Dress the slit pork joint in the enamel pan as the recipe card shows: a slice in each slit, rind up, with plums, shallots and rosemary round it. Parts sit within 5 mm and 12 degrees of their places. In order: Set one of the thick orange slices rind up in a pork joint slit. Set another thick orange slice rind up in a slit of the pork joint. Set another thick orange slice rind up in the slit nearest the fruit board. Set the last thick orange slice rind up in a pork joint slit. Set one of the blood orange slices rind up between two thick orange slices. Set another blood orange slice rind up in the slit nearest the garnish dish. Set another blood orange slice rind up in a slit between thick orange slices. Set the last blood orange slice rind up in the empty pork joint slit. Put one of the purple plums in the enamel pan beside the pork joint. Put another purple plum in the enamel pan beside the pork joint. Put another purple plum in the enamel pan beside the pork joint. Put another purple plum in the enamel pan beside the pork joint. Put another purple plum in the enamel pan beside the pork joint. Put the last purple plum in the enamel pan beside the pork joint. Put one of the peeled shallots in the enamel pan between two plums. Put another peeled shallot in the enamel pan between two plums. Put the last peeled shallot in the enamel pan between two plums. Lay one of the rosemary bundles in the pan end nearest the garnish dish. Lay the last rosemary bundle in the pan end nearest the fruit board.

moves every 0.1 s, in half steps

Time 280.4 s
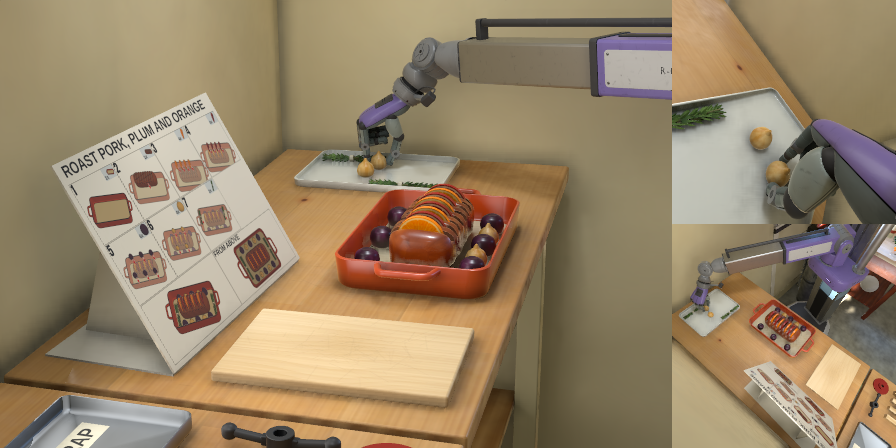C520 R517655787500599510400500501011t516523622i515567623m507533580r492530573l483531564e561602766

Ri501493499m500499496r500499496l501500497
R502496499m500499496r500499496l501500498
R502482499m500499496r500499496l500500498
R503464496
R501438481
R500422457500504500500m500501498r500500497
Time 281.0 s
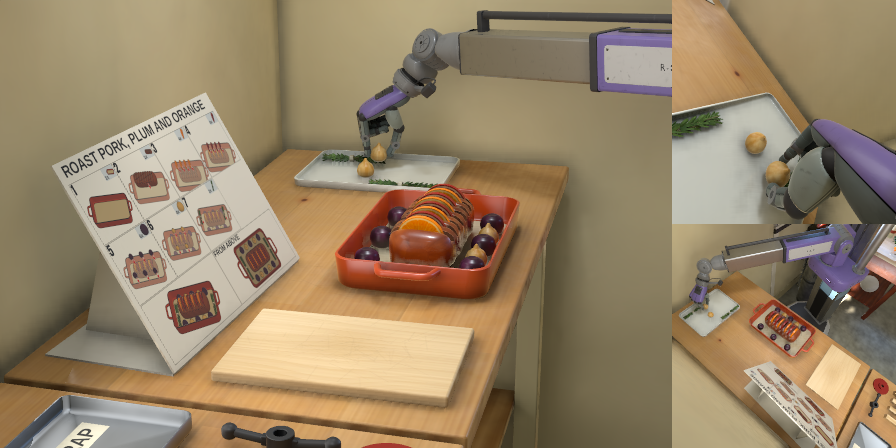C520 R517649786500599510400500501011t515523622i515567623m507532574r492528568l483530559e562596765

R497428420500516500500
R496450384500530500500
R496474366500542500500
R495488360500548500500
R495496360500550500500
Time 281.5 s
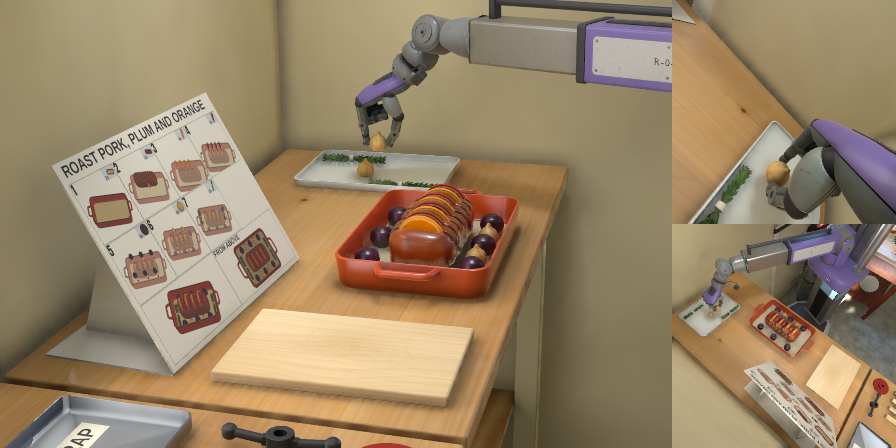C520 R516638758503599510404500528011t515523622i515567623m507533573r492528566l483530559e562587733

R495498360500550500500
R495498360500552500500
R495498360498552501500
R495500360498552501500
R494500362500550500500
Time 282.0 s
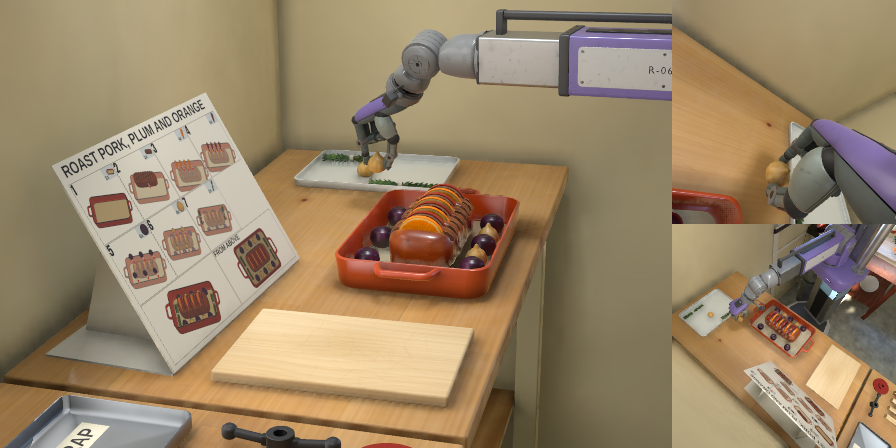C520 R515638723507599508425500566011t515523622i515567623m507533573r492528566l483530559e557587693

R495500364499550498500
R495500364497552499500
R494500362497552499500
R494500362499550498500
R495504369499546498500
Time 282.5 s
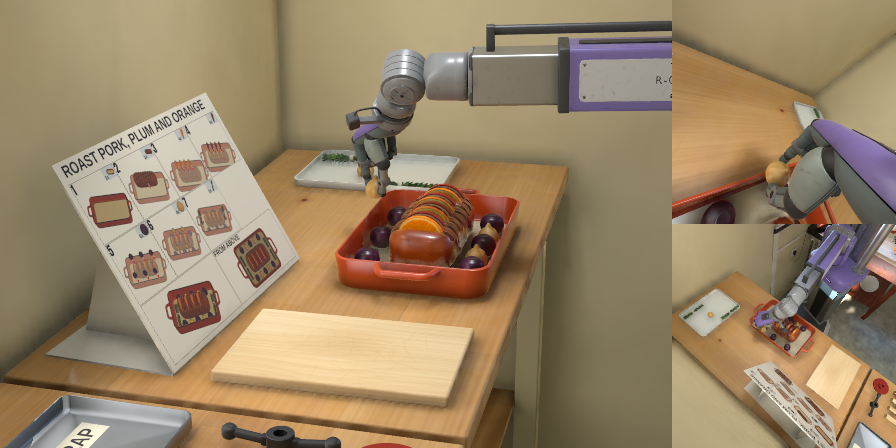C520 R513638688509599505461499592011t515523622i515567623m507533573r492528566l483530559e548587658

R497506377497540499500
R497510402497526499500
R498512426497514499500
R499514455
R500514475t501509498r500501498
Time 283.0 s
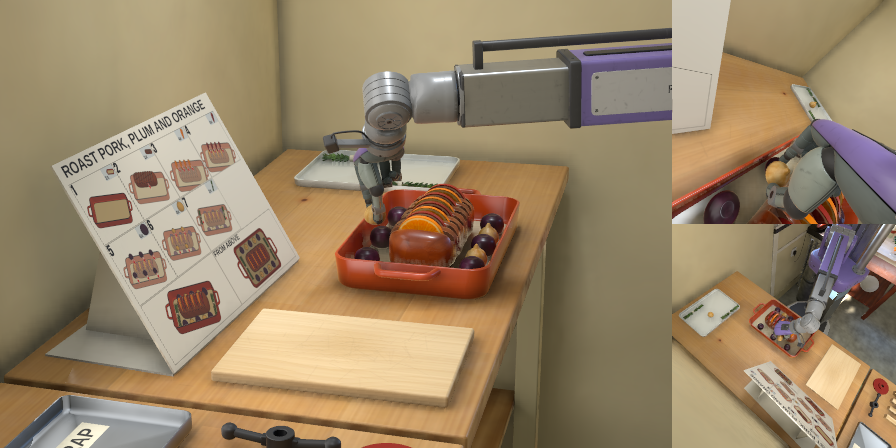C520 R512641666510599503480499598011t515523622i515567623m507533573r492528566l483530559e542590638

hold
hold
hold
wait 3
R502498504
hold
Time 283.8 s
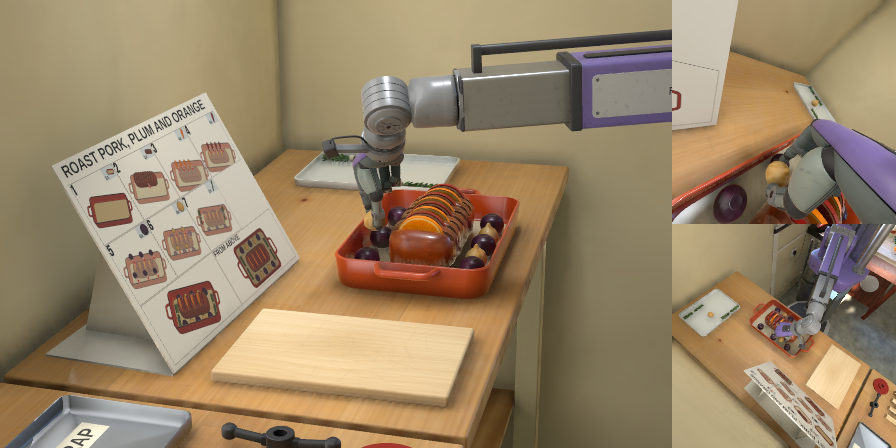C520 R512642664510599502480500598011t515523622i515567623m507533573r492529566l483530559e541591637

hold
hold
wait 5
R504506500500506500500
R506512499500508500500
R504522500500506500500
